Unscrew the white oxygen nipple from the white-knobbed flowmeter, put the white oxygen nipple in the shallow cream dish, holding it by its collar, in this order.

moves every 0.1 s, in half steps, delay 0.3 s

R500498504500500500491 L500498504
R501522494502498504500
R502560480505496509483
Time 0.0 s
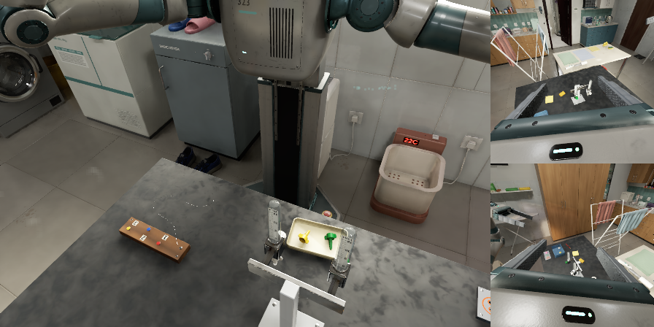C543 R475511377556537425417514446128e380548423 L580532350430543443433487573128e660581396

R504602462510492515500
R505628452512490519491
R506642448512488519500
R508648449510488519490
R507648450510488517500
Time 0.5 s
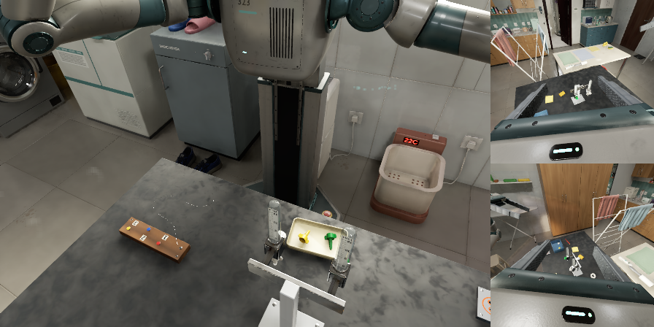C543 R476525371555544429419511443100e380556421 L580532350430543443433487573128e660581396

R507646450508488515491
R507646452507486513500
R507646454503486510491 L498498504
R507646456499484506500
R508646459498484502490
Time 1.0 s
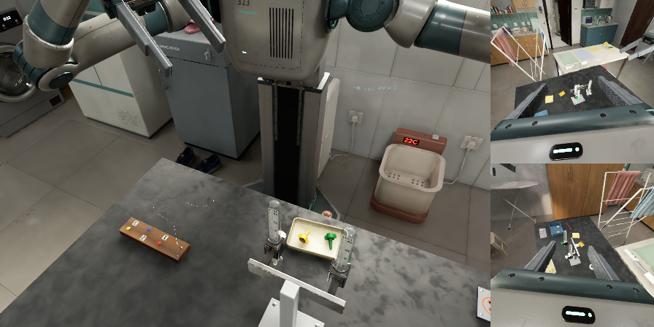C543 R478557359555556438423505436081e382577421 L580532350430543443433487573128e660581396

R508646461494482497500
R510644463491480493491
R512644467485476486500
R513642469482474478491
R515642471479474472500
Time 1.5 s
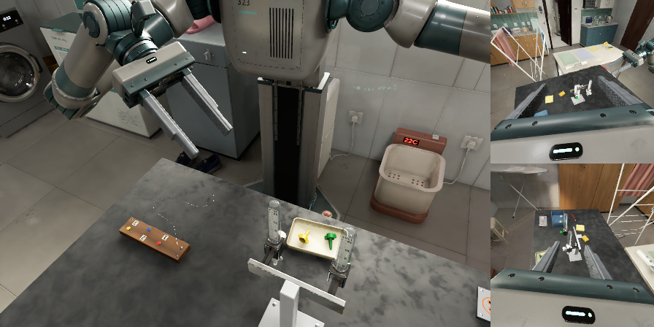C543 R480588350563555445433503426053e384602428 L580532350430543443433487573128e660581396

R519638472475472467500
R527634471474472465500
R536626468474470463500e599614531
R542608466476472463500
R546584469480474466500
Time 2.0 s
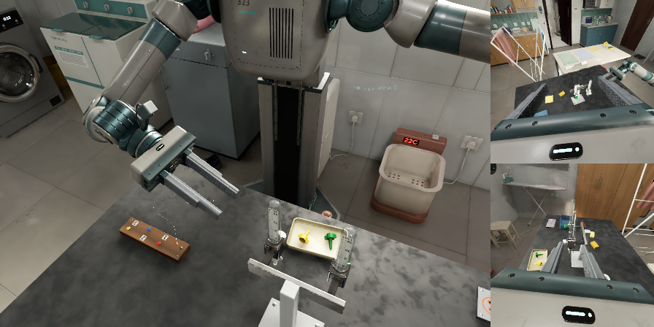C543 R484619343582533454450503413044e392629443 L580532351430543443433487573128e660581396

R537554478485482474500
hold
R506506499494498495500
hold
hold
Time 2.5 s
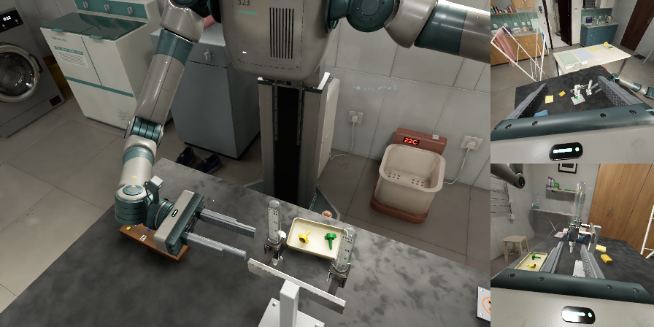C543 R493637337594507466466501406044e412644442 L580532350430543443433487573128e660581396

hold
Re485488494
Re463472492
Re443456488
Re437446483
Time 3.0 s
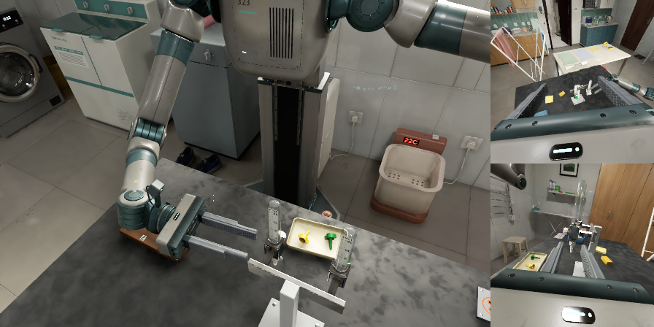C543 R493637337594507466466500406044e412644442 L580532350430543443433487573128e660581396

Re440444481
Re446442480
Re452442479
Re456442477
Re462442476
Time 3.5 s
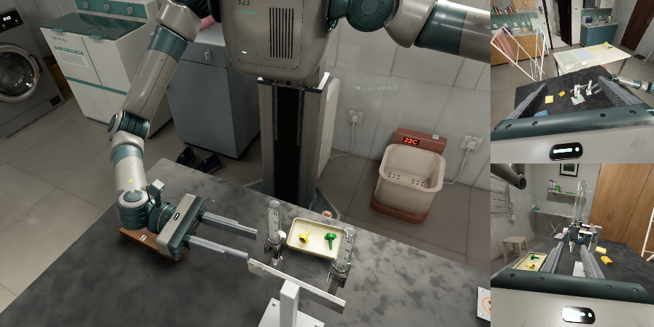C543 R493636337594507466466500406044e400634439 L580532350430543443433487573128e660581396

Re467442474
Re471442475
Re475444475
Re482454478
hold
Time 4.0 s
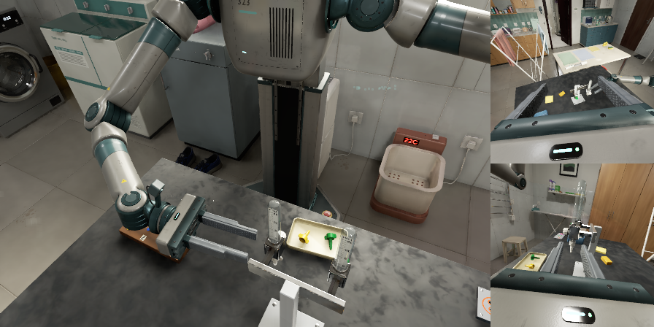C543 R493636337594507466466500406044e391621435 L580532350430543443433487573128e660581396

hold
hold
hold
R523504494
R544508485
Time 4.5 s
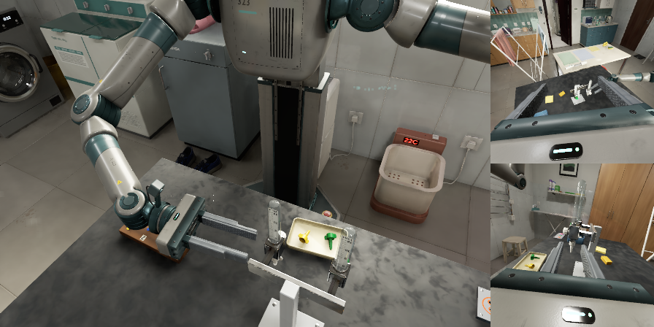C543 R493636336594507466466500406044e388616433 L580532350430543443433487573128e660581396

R556510482
R550508481
R540506486502500500500
R531502491
R525500495
R519498496500500500460
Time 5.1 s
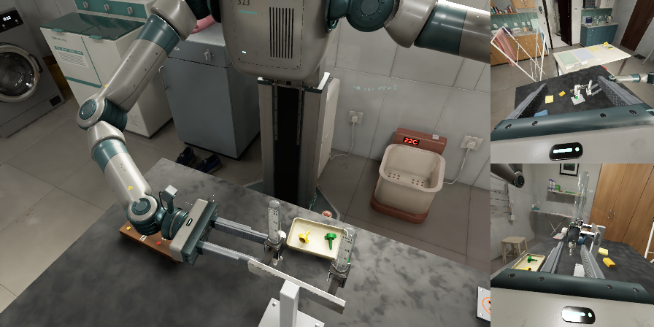C543 R501638333594507466466500406044e396618427 L580532350430543443433487573128e660581396

R512498497500500500460e509498489
R506498499500500500473e505496492
Re505498494
R504498500498504500500
R504498498498522500500
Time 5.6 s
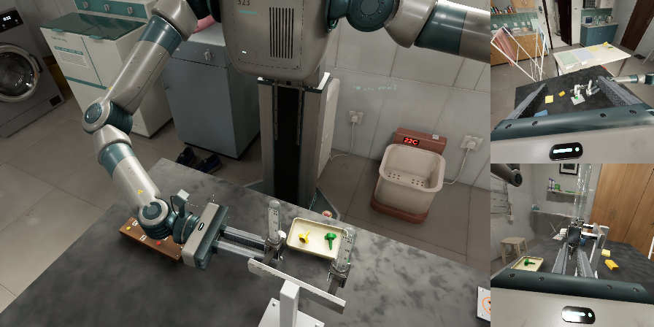C543 R505639332594507467466501406017e398618425 L580532351430543443433487573128e660581396

R502498496500544500500 L500498502
R503498494500564500500
R499498494500572500500
R497498494498576498500e524564541
R497498494500578498500e556586536
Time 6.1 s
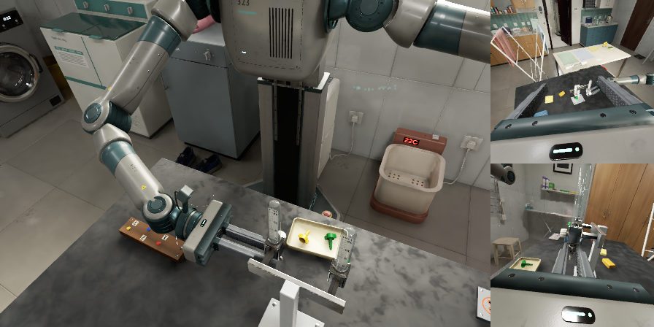C543 R506639331588507452452500412018e395621431 L580532351430543443433487573128e660581396

R497498494500580500500
R494498495502580500500 L500498504
R494500495500580500500
R494500495500580498500
R494502497500570500500
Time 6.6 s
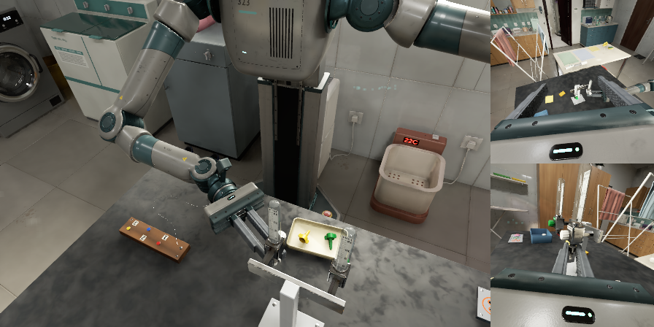C543 R505639330546507411411500454017e407639439 L580532350430543443433487573128e660581396

R494504497500554498500
R496504500500532500500 L498498502
hold
hold
hold
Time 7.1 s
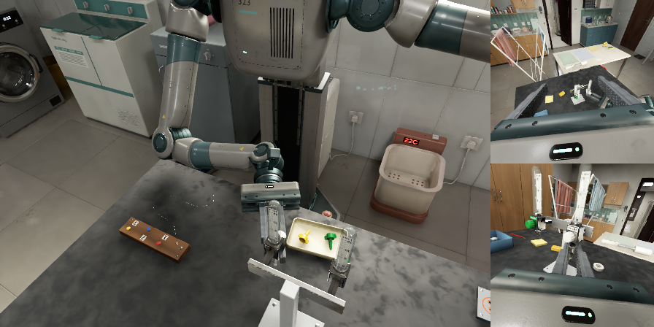C543 R503639330495506400400500505017e437653440 L580532351429543443433487573128e660580396

R498504500
R498504500502500498526
hold
hold
R498498500500500500500
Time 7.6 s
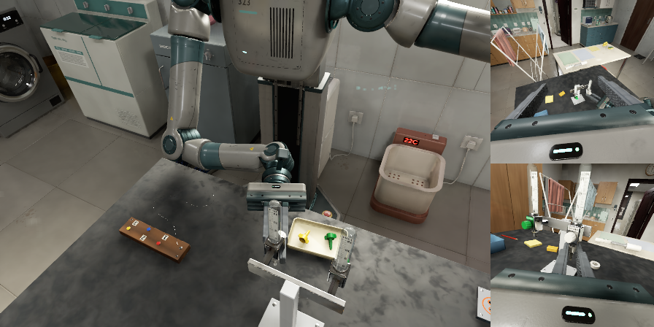C543 R503639330492506401400500508017e438653440 L580532351430543443433487573128e660580396

R500496502500498500500
R502494502500482500500
R504492502500458500500
R504492502498434500500
R506494505498420500500
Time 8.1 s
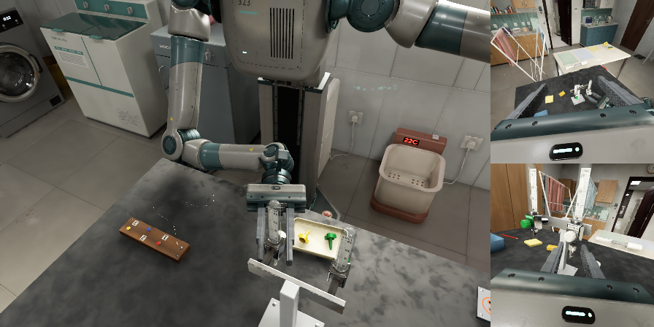C543 R504640329494508400400500506043e437653440 L580532351430543443433487573128e660580396

R507498507500414500500
R507498507500412500500
R507498509500414500500
R505498509500416500500
R503498510500424500500
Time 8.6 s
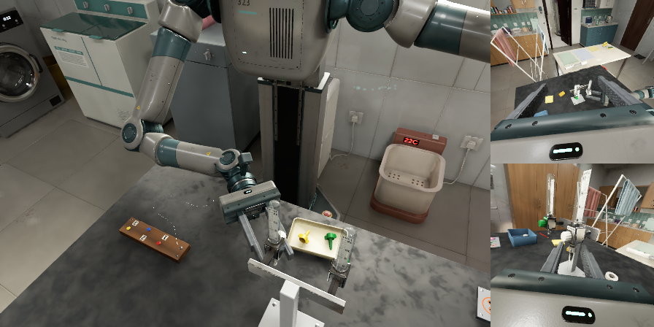C543 R505639329546507411411500454043e405637438 L580532351430543443433487573128e660581396

R499498510502438500500
R499498510502456500460e497464470
R499498508502474502460
R499498506500488500468
R498498504500496500500
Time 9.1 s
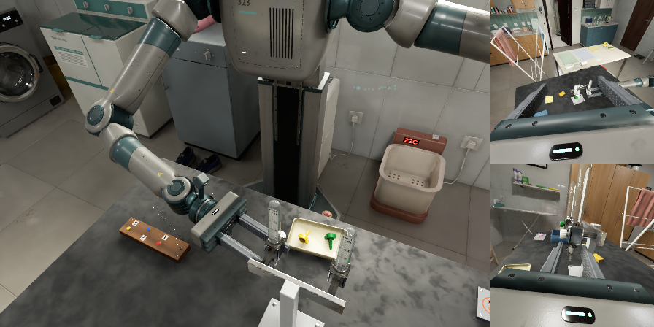C543 R506639330583507445445500417032e395622431 L580532350430543443433487573128e660581396

R498498502500510500500
R498498500500534502500
R496498498500556500500
R494498497500570500500e525556531
R494498497500572500500
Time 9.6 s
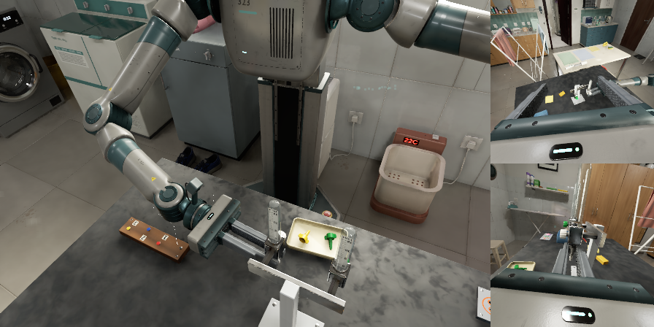C543 R506639331582507444443500418017e395622432 L580532351430543443433487573128e660581396

R494498497500576500500
R492498499500580500500
R492498499500584500500
R492498499500586500500
R490498501500588500500
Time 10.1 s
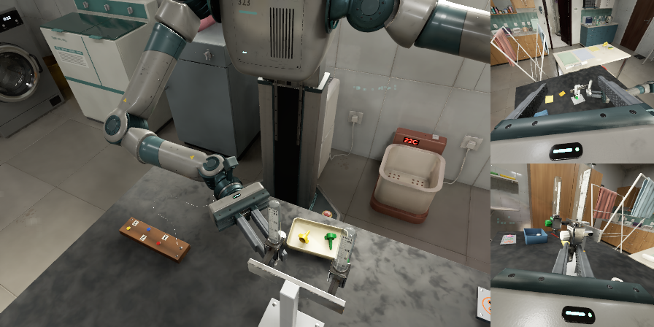C543 R505639329539507408408500461017e407638438 L580532350430543443433487573128e660581396

R490498503500586500500
R491498505502574500500
R493498505502556500527
R495498506502534500500
hold
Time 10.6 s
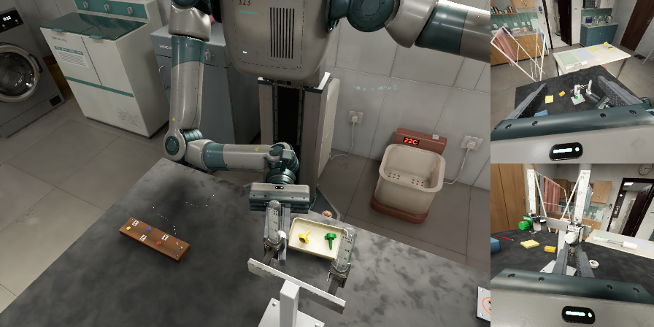C543 R503639329475507403403500525017e448653438 L581532350430543443433487573128e660580396

R500496502500504500500
R502498502500496500500 L498498504
R504498500500476500500
R504498498500452500500
R504498498498430500500
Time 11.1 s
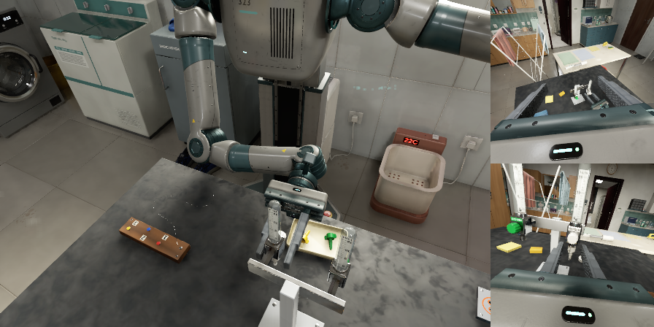C543 R502639330461507408408500539044e459653437 L580532351430543443433487573128e660580396

R506496501498414500500
R508498503498406500500
R510496505500404500500
R509498507500408500500
R509496509500412500500e350380474
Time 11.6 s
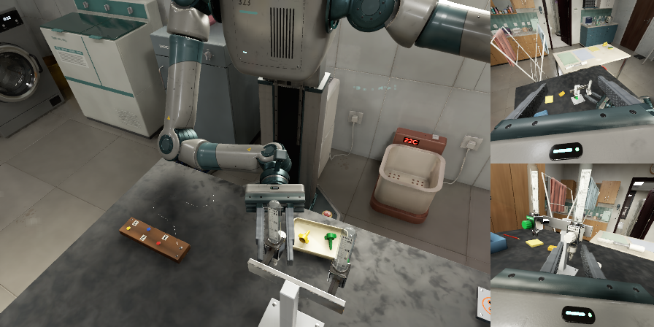C543 R504639329508507401400500492044e427649439 L580532351429543443433487573128e660580396

R507498509500416500500
R505498509502418500500
R503500510502420500500
R501498510502422500500
R501498510500422500500
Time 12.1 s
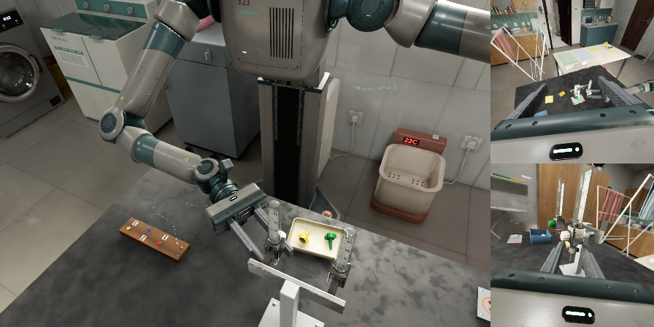C543 R506639330565506425424500434044e397628435 L580532350430543443433487573128e660581396

R501498510500430500500
R499498510500440500460
R499498510500460502460
R499496508500478502460 L499496506
R498496504500492500491
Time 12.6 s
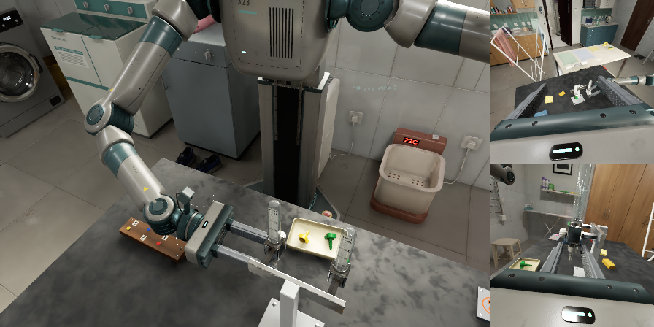C543 R506639331595506469468500405042e400619425 L580532350430543443433487573128e660581396

R498496504500498500491 L497496506
R498496502500516500491
R498496498500540500500
R496498496500560500500
R494496495500570500500
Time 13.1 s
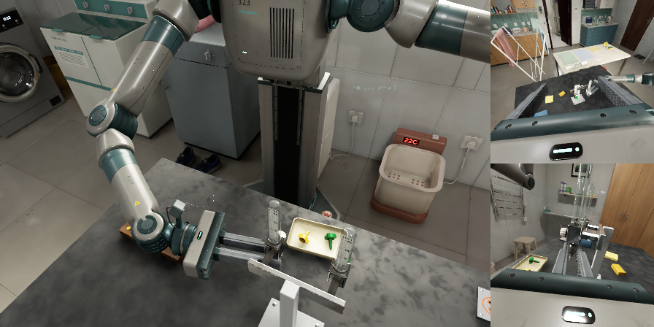C543 R507639332597507477477500403017e402617421 L580532350430543443433487573128e660580396

R494496497500570500500
R494494497500570498500
R494494497500570498500e524546525
R494494497500574500500e565584529
R494496499500580500500e611614534
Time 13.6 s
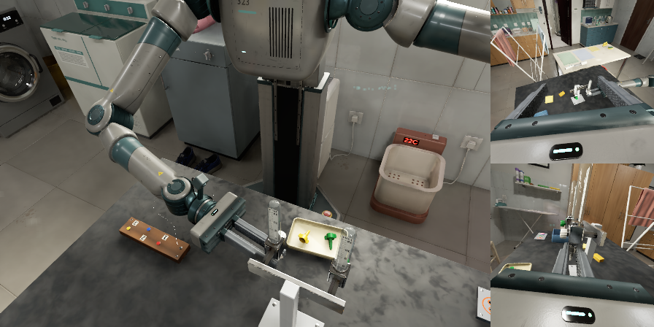C543 R506639330574507433433500426017e395625434 L580532351430543443433487573128e660581396

R492496499500584500500
R492498499500586500500
R492500501500578500500
R494502503500562498500
R496502504500540498500
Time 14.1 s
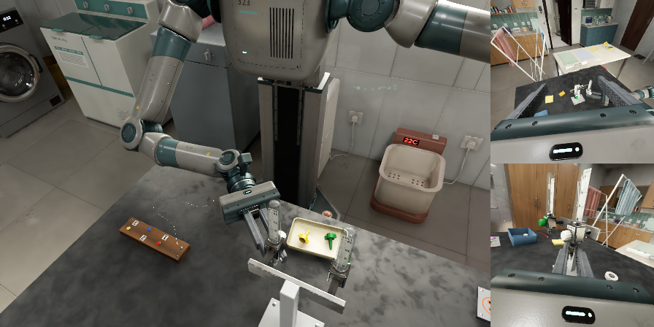C543 R504639329522507403402500478017e418646440 L580532350430543443433487573128e660580396

hold
hold
R500502504
hold
R500502504502502500527
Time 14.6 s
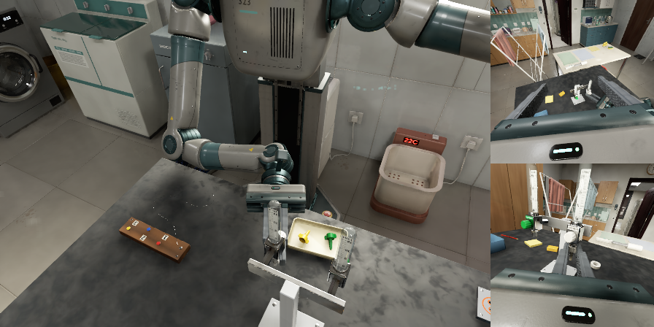C543 R503639329492507401400500508017e438653441 L580532350430543443433487573128e660580396

hold
hold
hold
hold
R500496504498484500500
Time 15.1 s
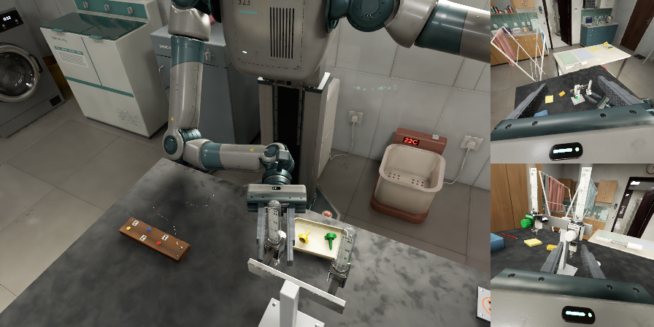C543 R503640329491508401400500509044e439653441 L580532350430543443433487573128e660580396

R502492502498462500500
R504492502500438500500
R506492503500422500500
R508496505500414500500
R507498507500410500500
R507498509500410498500
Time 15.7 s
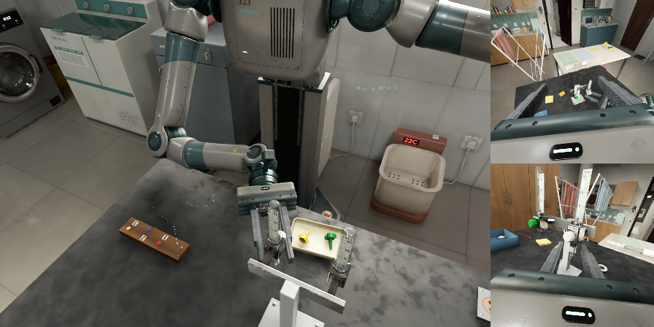C543 R504639329520507402402500480044e420647440 L580532350429543443433487573128e660580396

R505498511500412500500
R503498512502422500500
R501496510502436500500
R499498510502454500460
R499498506500474500460
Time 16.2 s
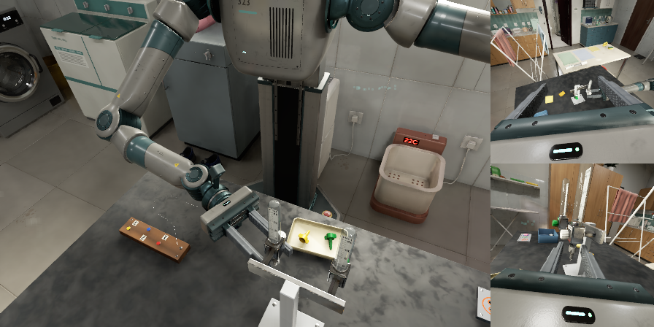C543 R506639330574506433432500426044e396626434 L580532350430543443433487573128e660581396

R499498506500488500464
hold
hold
hold
Re504508502
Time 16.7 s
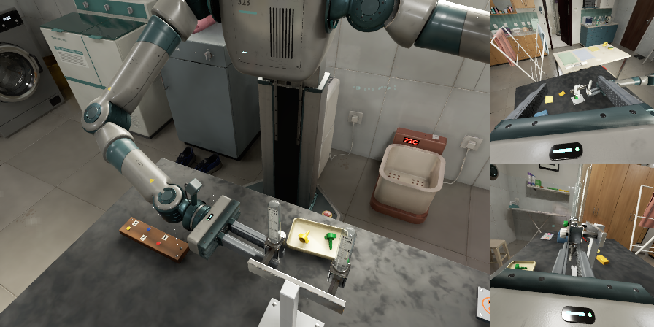C543 R506639331586507449449501414017e395620430 L580532350430543443433487573128e660581396

R498496502500504500500
R498496500500524500500
R496496498500548500500
R494496497498568500500
R494496497498574500500e548578537
R494496497500578500500e587602535
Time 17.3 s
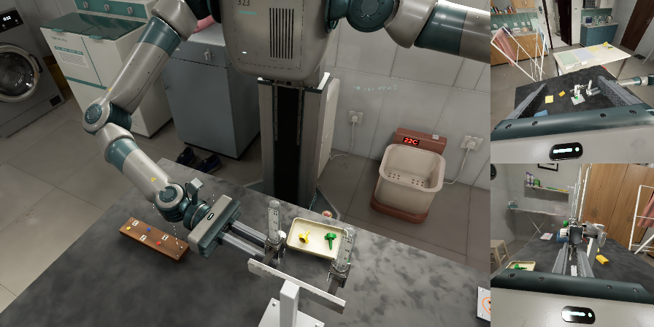C543 R506639331582507443443500418017e395623433 L580532350430543443433487573128e660581396

R494496499500582500500
R492496499500586500500
R492496499500588500500
R492496501500588500500
R490496501500588500500
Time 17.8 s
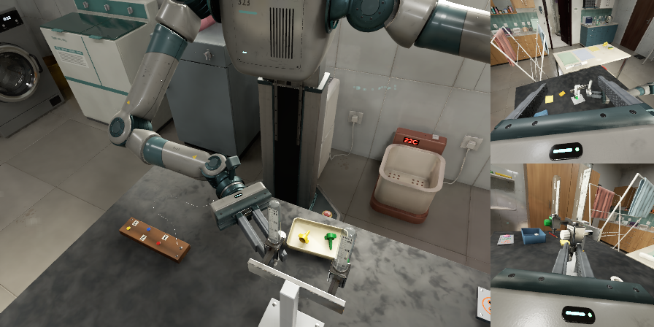C543 R505639329535507407406500465017e414644441 L580532350430543443433487573128e660581396

R492496503500576500500
R494496503500560500526e641498477
R496496504500536500500
hold
hold
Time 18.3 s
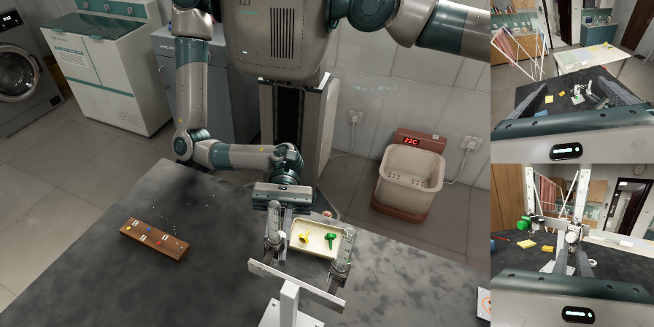C543 R503639329472507404404500528018e455655440 L580532350430543443433487573128e660580396

hold
R504498500500482500500e460498498
R506498501500458500500
R504498500500432500500
R506500503500416500500
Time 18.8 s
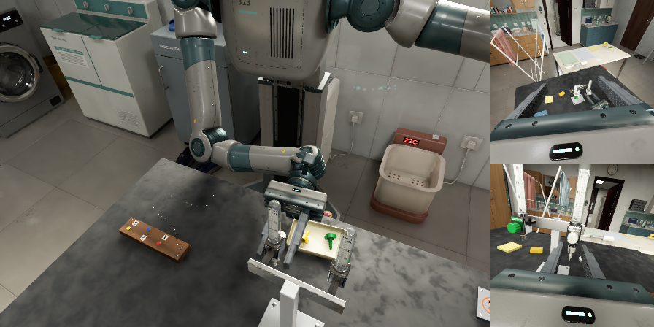C543 R502639330462507408408500538043e459654439 L580532350430543443433487573128e660580396

R508498503500408500500
R510498505500406500500
R512496505500406500500
R509496507500408500500e338378473
R507496509500412498500e375382466
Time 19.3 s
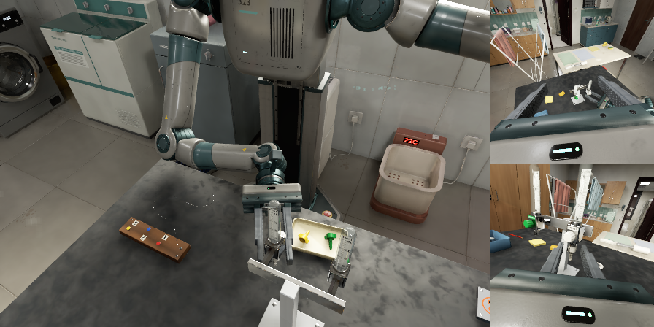C543 R504639329512507401401500488043e420647440 L580532351430543443433487573128e660580396

R503498510502416498500
R503500510502418500500
R503500510502420500500
R503500510500422502500
R501498512500430500500
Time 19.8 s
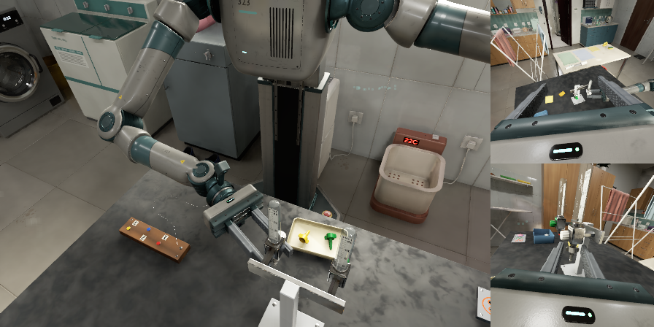C543 R506639330569506428428500431043e396626434 L580532350430543443433487573128e660581396

R499498510500440500500
R499496510500458500460
R499496506500476500460
R499498506500490502465
hold
